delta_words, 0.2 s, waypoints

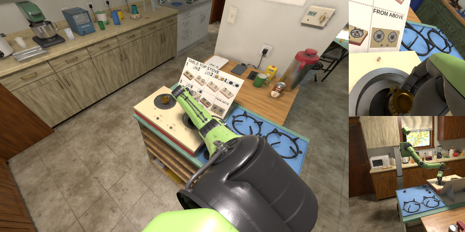R 127 675 561, -2 100 -1, 100 2 -1, 35, tips 15 21 124, 23 71 126, 6 70 125, -10 43 56. Base. Head -45 50. Camera 1632, 0 77 64, 100 0 0

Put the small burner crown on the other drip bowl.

R down 4 tipaway 0 close 15t504537487i498478493m499483494r500500500 B500500500
